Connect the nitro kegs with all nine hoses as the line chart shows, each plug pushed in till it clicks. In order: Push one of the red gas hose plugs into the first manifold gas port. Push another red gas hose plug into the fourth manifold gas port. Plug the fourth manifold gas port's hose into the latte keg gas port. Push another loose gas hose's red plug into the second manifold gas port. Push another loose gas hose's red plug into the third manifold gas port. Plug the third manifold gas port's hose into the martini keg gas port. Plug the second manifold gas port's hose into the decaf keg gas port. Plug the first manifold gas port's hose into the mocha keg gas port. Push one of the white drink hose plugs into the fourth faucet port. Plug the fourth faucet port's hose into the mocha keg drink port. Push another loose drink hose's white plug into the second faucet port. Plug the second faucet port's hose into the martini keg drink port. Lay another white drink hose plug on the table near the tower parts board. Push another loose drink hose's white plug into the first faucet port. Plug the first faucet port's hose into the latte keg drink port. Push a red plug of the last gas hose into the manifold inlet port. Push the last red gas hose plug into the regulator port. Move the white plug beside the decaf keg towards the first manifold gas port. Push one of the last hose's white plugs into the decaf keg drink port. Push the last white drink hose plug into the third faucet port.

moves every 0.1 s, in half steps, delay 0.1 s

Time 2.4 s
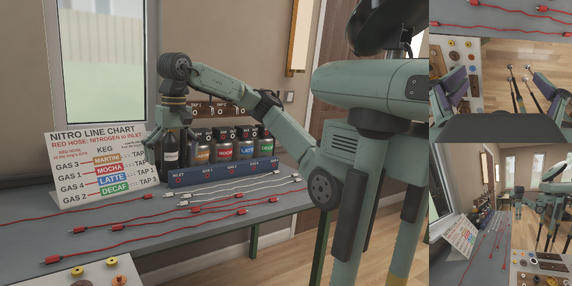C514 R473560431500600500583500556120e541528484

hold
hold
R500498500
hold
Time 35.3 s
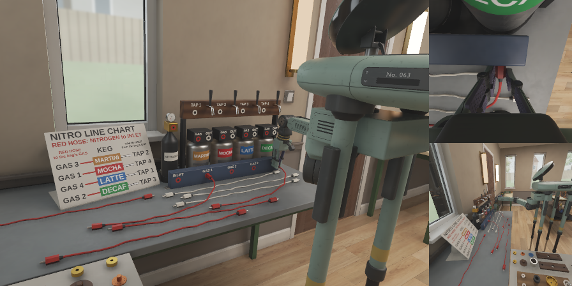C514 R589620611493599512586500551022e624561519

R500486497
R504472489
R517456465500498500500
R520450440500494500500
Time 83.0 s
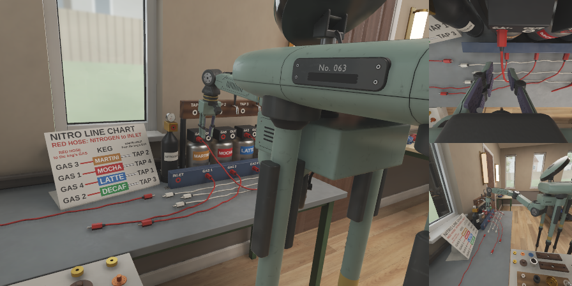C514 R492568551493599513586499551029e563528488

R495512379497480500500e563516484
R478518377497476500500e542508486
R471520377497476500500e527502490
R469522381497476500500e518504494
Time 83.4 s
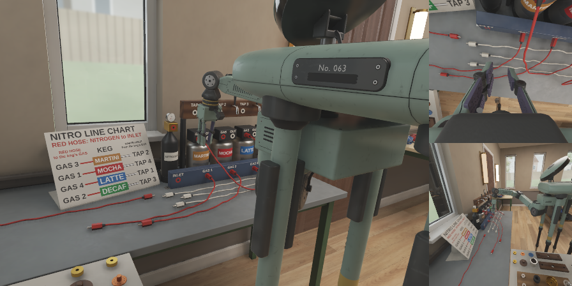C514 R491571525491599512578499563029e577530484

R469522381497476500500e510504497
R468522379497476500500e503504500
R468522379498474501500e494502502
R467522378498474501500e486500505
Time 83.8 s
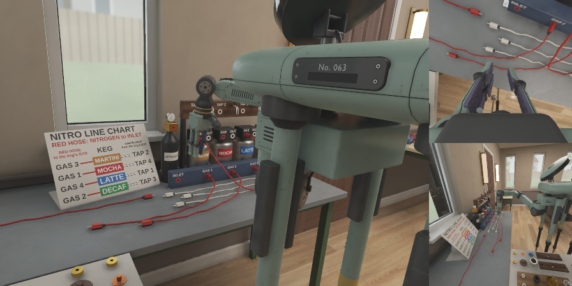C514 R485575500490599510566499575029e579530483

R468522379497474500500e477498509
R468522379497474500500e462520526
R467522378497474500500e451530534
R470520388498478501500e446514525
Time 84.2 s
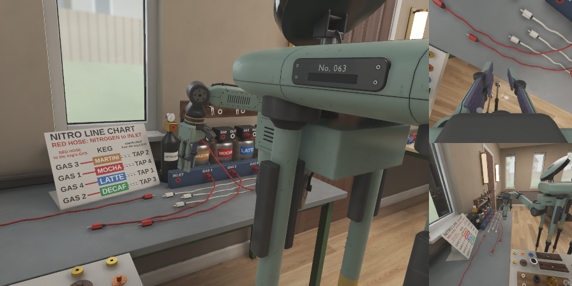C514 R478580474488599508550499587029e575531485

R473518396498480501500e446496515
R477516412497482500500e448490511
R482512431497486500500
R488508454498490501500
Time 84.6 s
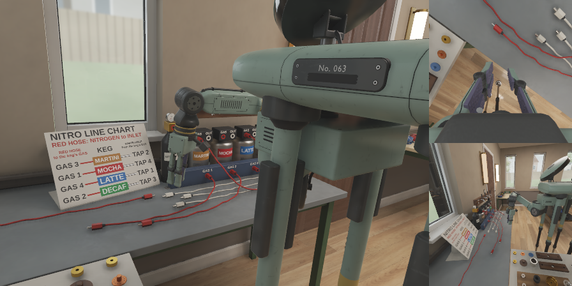C514 R473583453488599506537499593029e563531489

R494504475498494501500
R496502488
hold
hold
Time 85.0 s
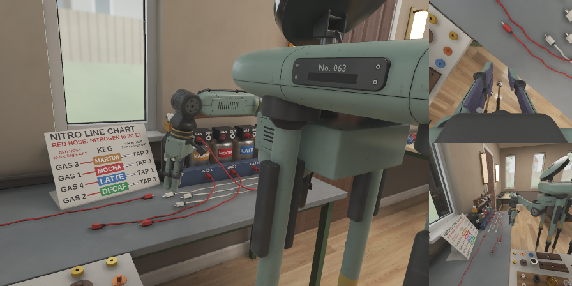C514 R472584448487599505534500594029e558530490

hold
B501498500
B504494500
B508488500
B512482500
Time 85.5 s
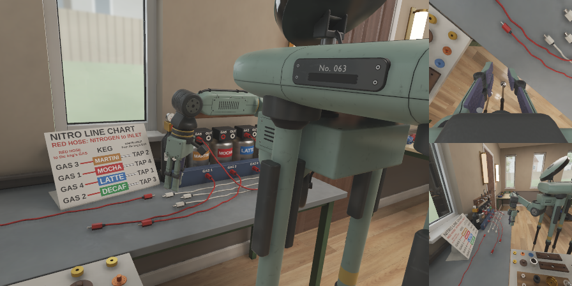C514 R472584450487599505534500594029e559531491

B516477500
B519472500
B522468500
B524464500
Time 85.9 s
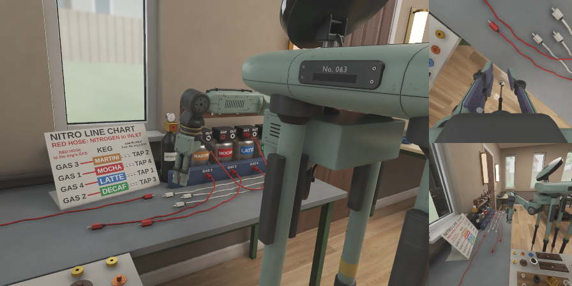C514 R478584462487599505534500594029e564530501

B527460500
B527459500
B528459500
B528459500
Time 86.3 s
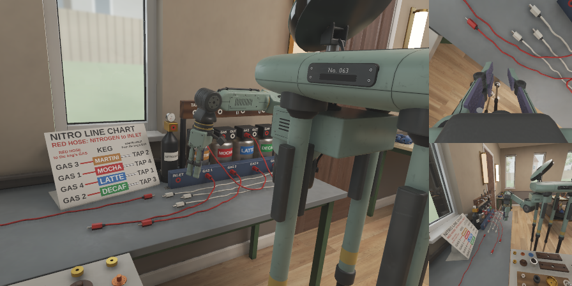C514 R487584480487599505534500594029e572531519

B527460500
B526461500
B525464500
B522468500
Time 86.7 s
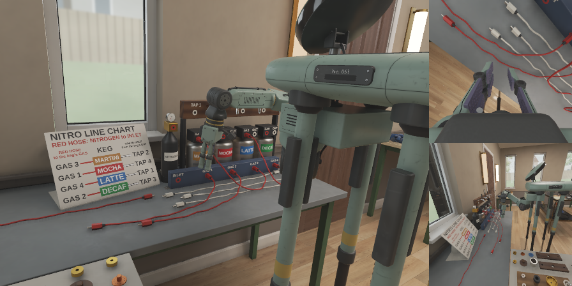C514 R496584499487599505534500594029e581531539

B519473500
B515477500
B511483500
B507489500
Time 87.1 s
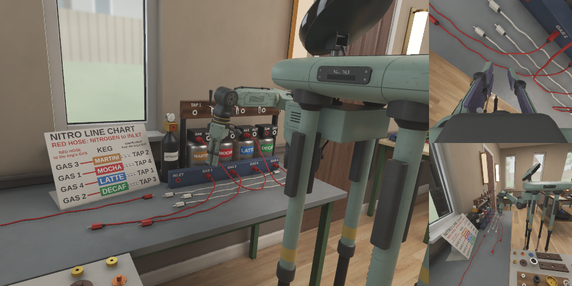C514 R502584512487599505534500594029e588531552

B504495500
hold
hold
hold
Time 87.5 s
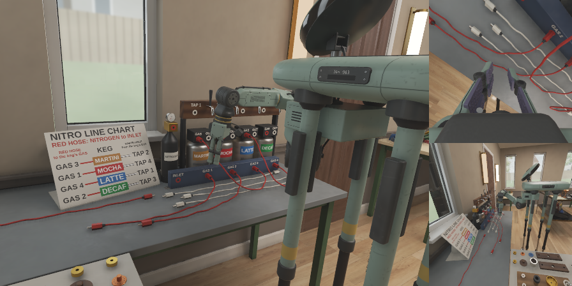C514 R503584514487599505534500594029e589531555

hold
hold
R488504491500496500500
R476508478500490500500
R456516460500480500500e426518515
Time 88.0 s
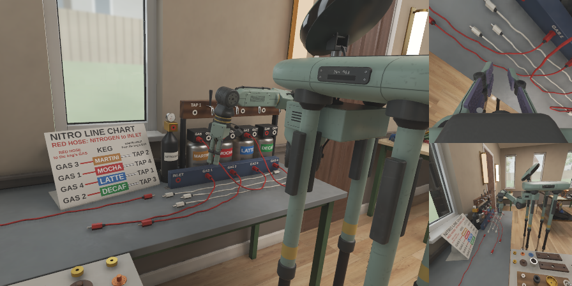C514 R502585513487599505533500594029e588531556

R435522446500470500500e393536520
R420528432500464500500
R417530427500464500500
R414530424501462502500
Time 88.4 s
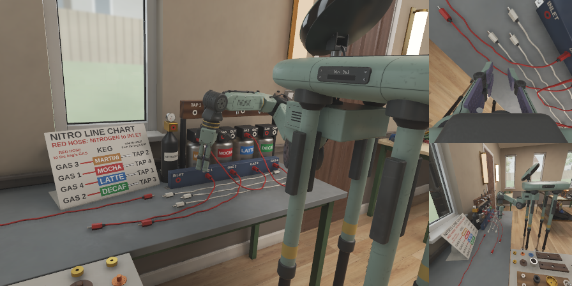C514 R489589502487599502514500599029e567535558

R414530424500462503500e384512474
R414530424498462501500e389514468
R413530425498460501500e391520461
R414532427500462503500e398524456
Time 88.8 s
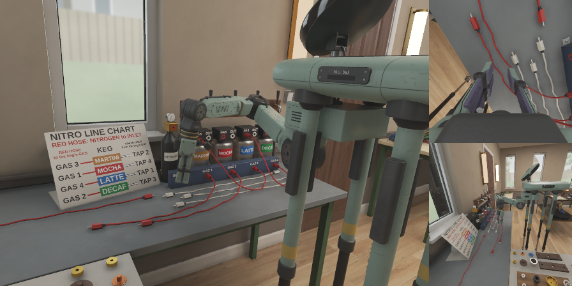C514 R471596486487599498486500599029e541538553

R418534429500464503500e407524452
R428542436500468503500
R439554448498472501500
R459560468498482501500
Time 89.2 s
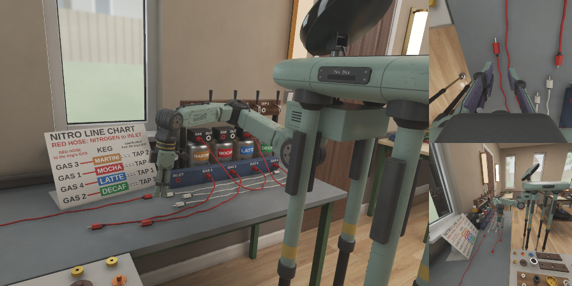C514 R452605469488599494458500591029e517546540

R478558484500490503500
R491544494
R499528498e497510500
R501514502e500502500
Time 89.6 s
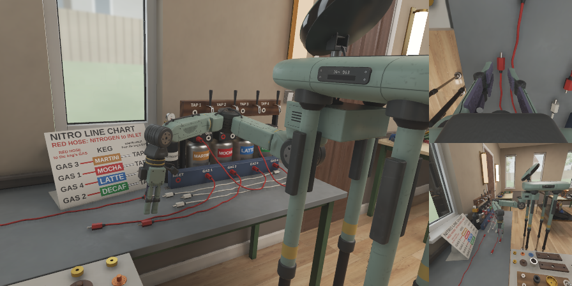C514 R448615465488599493451500587029e514551539

R501506502e500500500
hold
hold
hold
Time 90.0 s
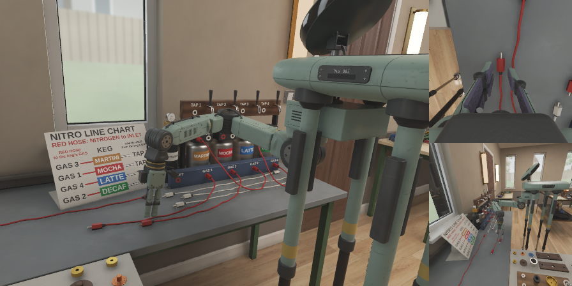C514 R448617465488599493452500587029e514551539

hold
R500512500
R502526499
R503538498
R503542498
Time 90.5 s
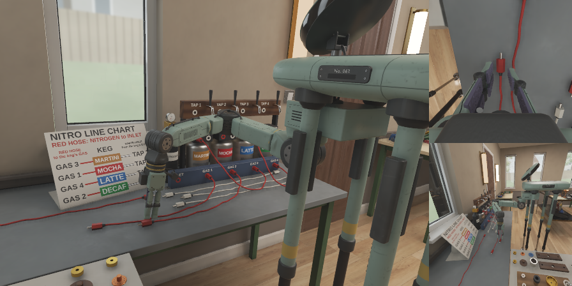C514 R448620465488599493452500588029e514553539

R500536497500502500500
R502524499e499504498
R500510500
hold
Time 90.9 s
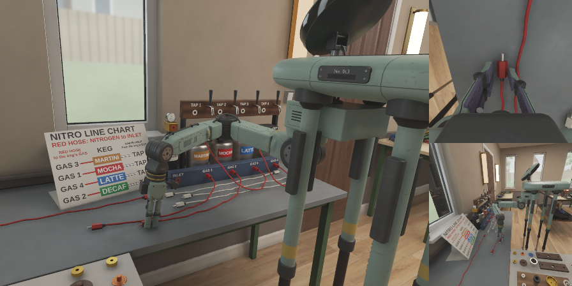C514 R449628465488599493452500588029e513557539

R500504500
hold
R500504500500500500471
hold
hold
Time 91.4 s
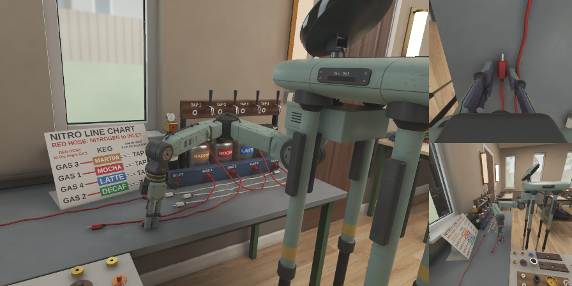C514 R449628465488599493452501588026e513556539

hold
hold
hold
hold
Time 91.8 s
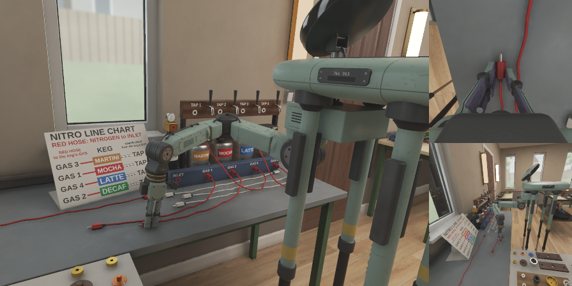C514 R449628465488599493452501588020e513556539

hold
R500500503
R500486503
R499464506
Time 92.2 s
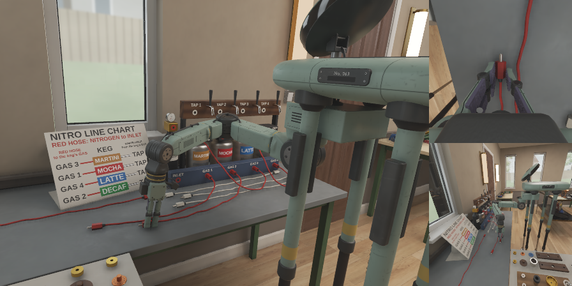C514 R449628465488599493452500588019e513556539

R502430516500504500500
R505406531500508500500e525450514
R510396550500514500500e537444520
R513398568500520500500e549450526
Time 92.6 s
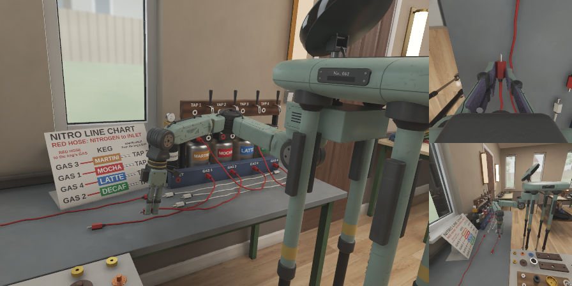C514 R449614469487599493455500589019e517550541

R515402581500524500500e559454529
R516408585502524499500e558456524
R521410589500526497500e561456522
R525414588499526498500e565460521
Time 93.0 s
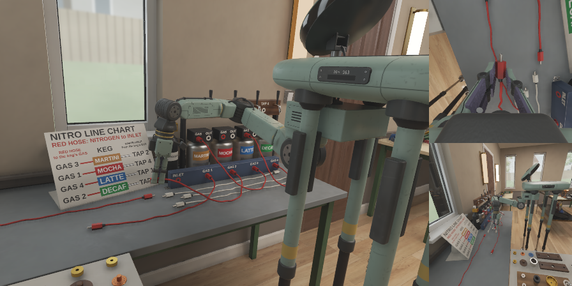C514 R452593485486599496470500595019e529539547

R535418591500526500500
R547426594502526499500
R562440594502526499500e588476522
R571452592502526499500e595482521
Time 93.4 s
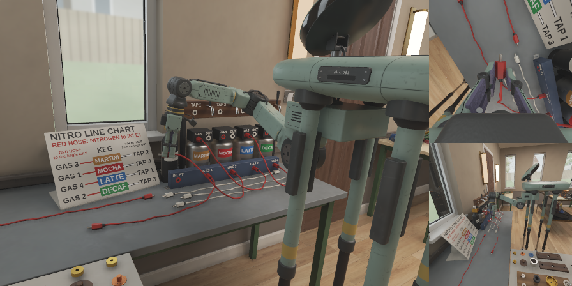C514 R460575505486599498489500599019e545532552

R584464590502524499500e604492520
R592476584499522498500e606502516
R599488581499522498500e613510511
R600496575500520497500e614514506
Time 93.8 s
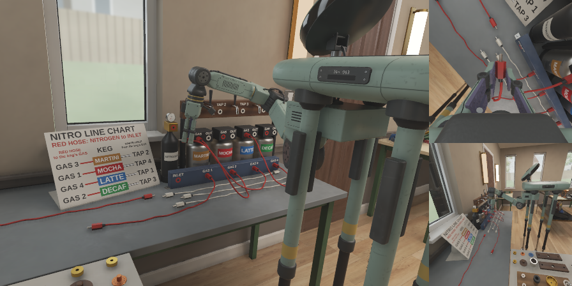C514 R477567524485599501508500600019e567530556

R606502573500518497500e614522500
R608506572500518497500e614528493
R608506572500518500500e613530484
R604506570500518500500e613510468
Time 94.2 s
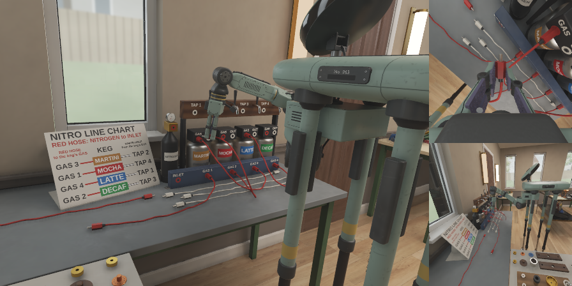C514 R500566540486599503522500598019e592535556

R604506570500518497500e610496456
R608504572500518497500e600506454
R609504574500518500500e592510449
R607506575500518500500e588496440
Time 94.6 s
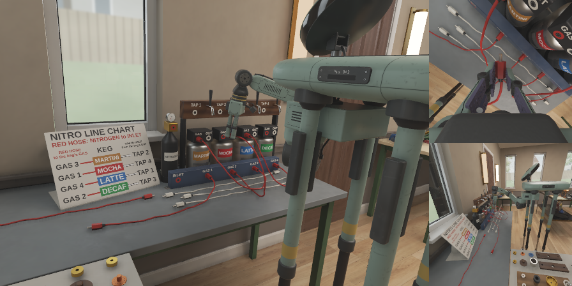C514 R523567555486599505535500594019e616538548

R605504572502518499500e573496444
R607504570502518499500e562512452
R607504570502518499500e555498447
R604504570500518497500e546486448
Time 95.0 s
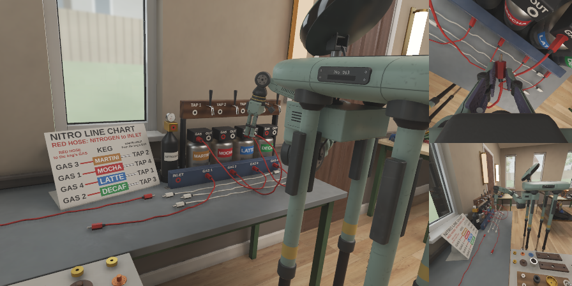C514 R546568571487599506547501588019e633539537

R605504572500518497500e536494458
R606506573502518499500e529512471
R606508573502520499500e523516478
R599510574502524499500e513510488
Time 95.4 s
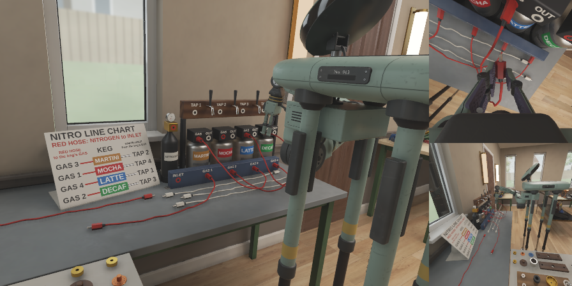C514 R569569587488599508558501581019e642539528

R570522568502536499500e503504498
R536534563502548499500
R501534562502544499500
R477526559502534499500
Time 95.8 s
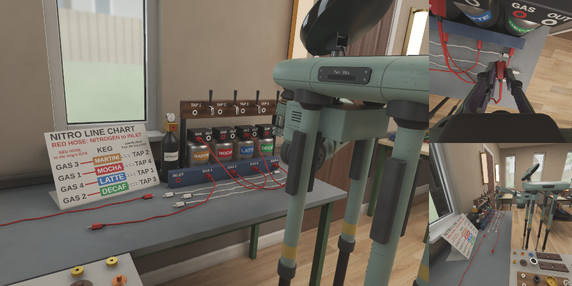C514 R585574601490599511577501564019e643541527

R470516547502518499500
R479504528
R486500515e487494512
R492500509500500500500
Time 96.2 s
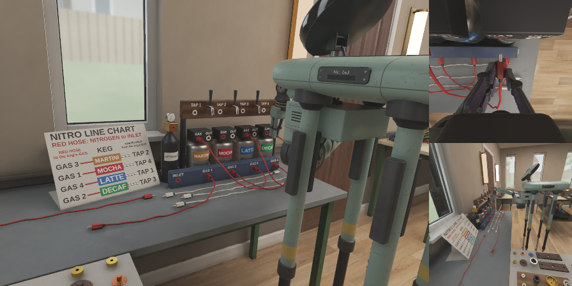C514 R581578611493599512586500551019e637542534

R495500506
hold
hold
hold
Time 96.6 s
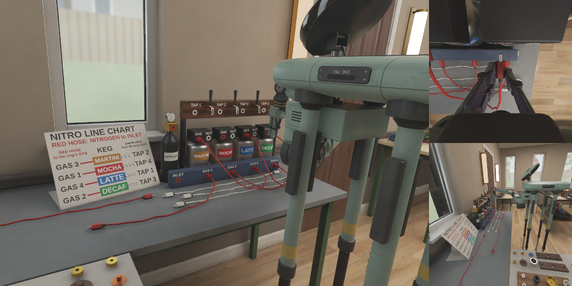C514 R580578613493599512586500551019e636541535

R495500506
R491500514501500502500
R490500517
R490500517
R492500513
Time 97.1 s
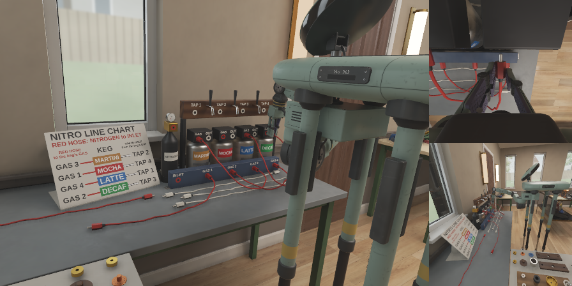C514 R578577615492599512586500551019e634541537

R493500510502502499500
R496500508
R495500506
hold
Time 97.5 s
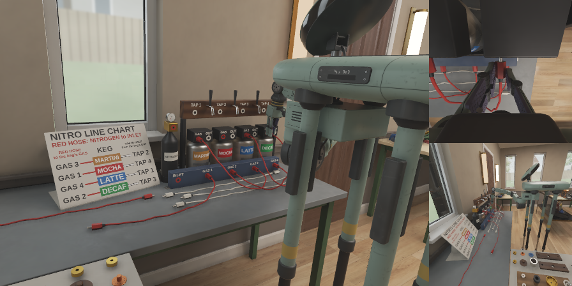C514 R577578617493599513587500550019e632541538

hold
R498500504
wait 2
R496500508
R494502512
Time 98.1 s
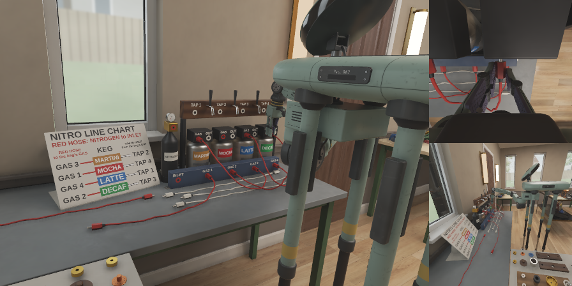C514 R577577617493599513587500550019e632541539

R492502516504500502500
R489502518
R487504522505500504500
R486504525
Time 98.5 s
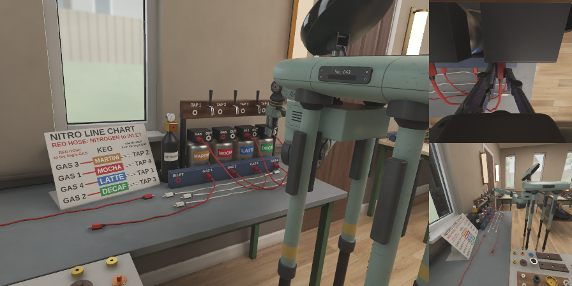C514 R576578619493599513586500550019e630541540

R488504521507500502500e494498505
R487504522e494496505
R486504525
R487504522
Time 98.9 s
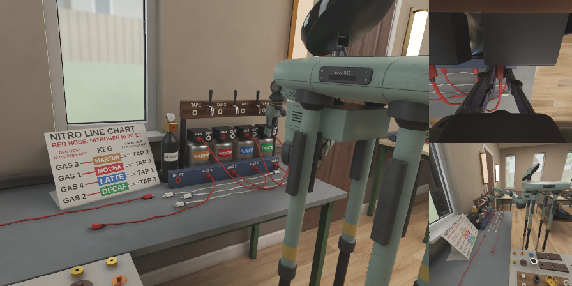C514 R576577619493599512586500550019e629541540

R490504517507500502500
R494502509504500502500
R498502504503500500500
R498500501
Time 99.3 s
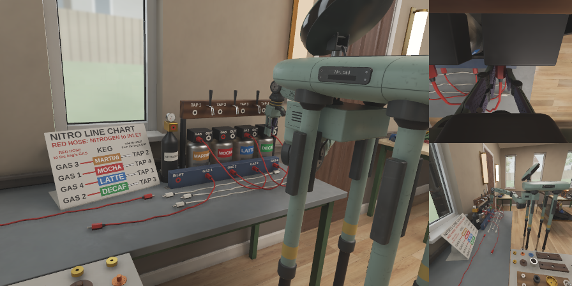C514 R576577619493599512586500551019e629541540

R500500500501500502500
hold
hold
R498500501500500500510
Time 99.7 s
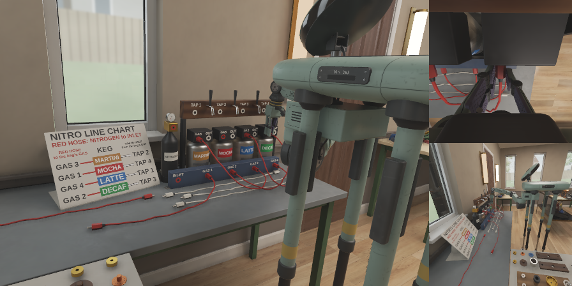C514 R576577619493599512586500551019e630541540

R498498501
R500484497
R508468487
R526458458e528476467
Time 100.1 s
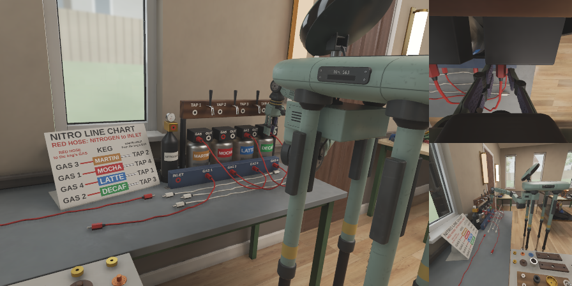C514 R576575619493599512586500551029e630540540

R538460427e552476442
R529470401500496500500e562488432
R507486388498488501500e557500436
R464500395497480500500e533504461
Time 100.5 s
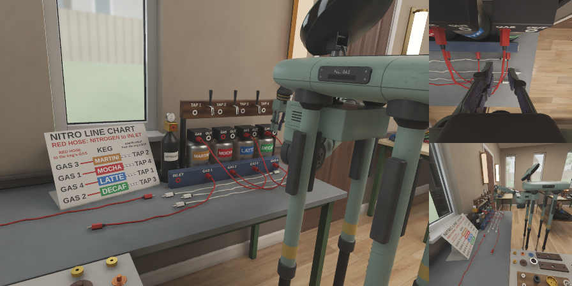C514 R582568602492599513585499552029e639536530

R425508406497474500500e509502488
R404510414497472500500e491500512
R399512413498470501500e484498519
R400512415498470501500e479498525
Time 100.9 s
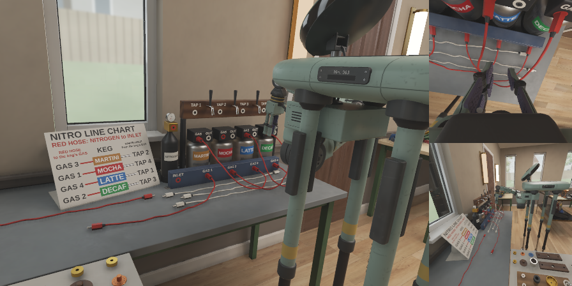C514 R566569582491599511574499567029e643537525

R400510415498470501500e469494533
R399510418497470500500e461488539
R398512416498470501500e452486543
R397512414498468501500e444486546
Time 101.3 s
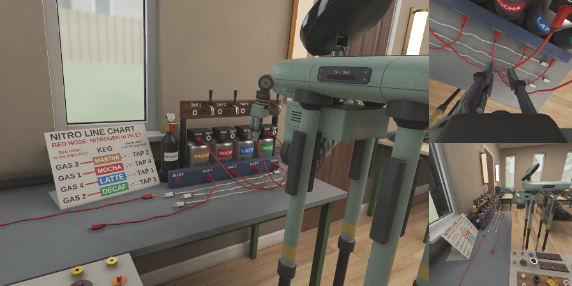C514 R545571564489599509558499582029e637535531

R399510413498470501500e434484549
R400510415498470501500e425482550
R399512413498470501500e413486554
R397514414498470501500e396510564
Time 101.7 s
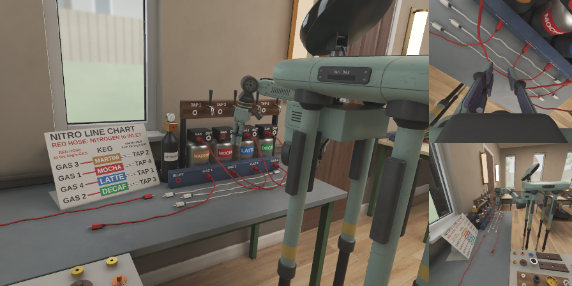C514 R521574543487599506535499594029e617530544

R399514418498472501500
R401516419498474501500
R399516418498474501500e370512543
R398518419498474501500e365520535
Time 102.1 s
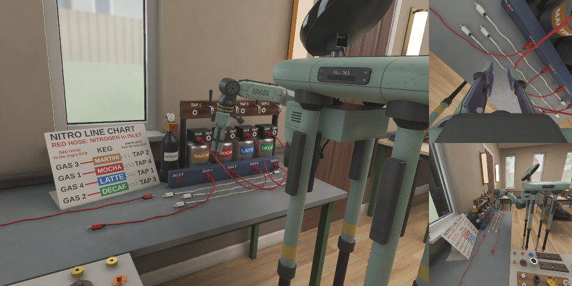C514 R502577528487599503519499598029e599530553

R396522420498476501500e364506518
R398524419501478502500e368494500
R399524420500480503500e366516497
R400528425500480503500e367536491
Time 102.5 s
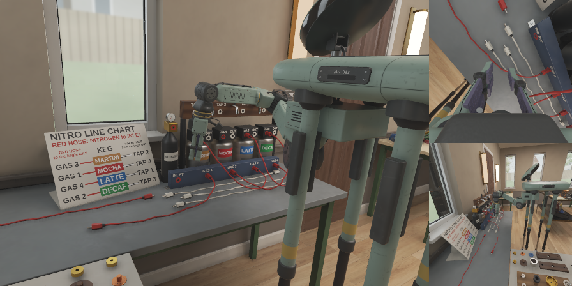C514 R478582508487599500499500600029e561533556

R399530428500482503500
R397532424500482503500
R398530426501484502500e385512456
R397532424501484502500e388512446
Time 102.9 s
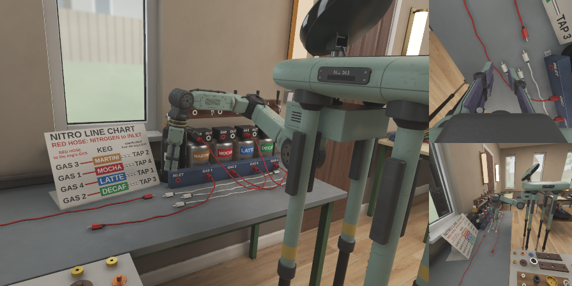C514 R459588494487599498487500599029e541537552

R399532428500484503500e399514440
R398532429500482503500e402524435
R398532429500482503500e407524427
R398532429500484503500e415522421
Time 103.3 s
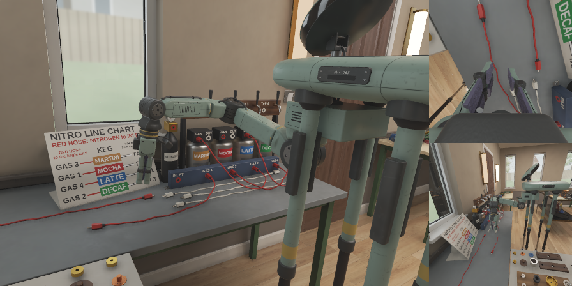C514 R437595477487599497475500597029e517540539

R398532429500484503500e420528415
R403540433500484503500e423534410
R413552440500486503500e438536416
R437562459500490503500
